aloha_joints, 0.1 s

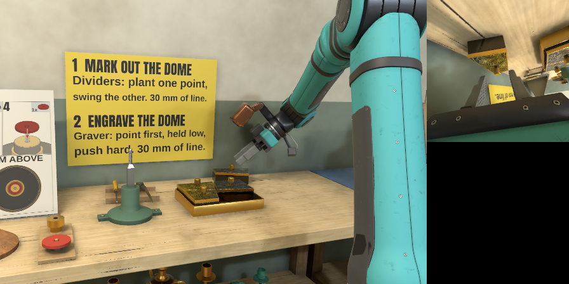R joints 29 16 101 50 73 -112, 765 -197 72, 33 65 -68, -89 45 0, 44. Camera -186 430 338, 86 -48 -19, -48 -88 5
[0.498, 0.278, 1.769, 0.872, 1.270, -1.950, 0.40]

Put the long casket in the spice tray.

[0.479, 0.286, 1.784, 0.882, 1.243, -1.956, 0.29]
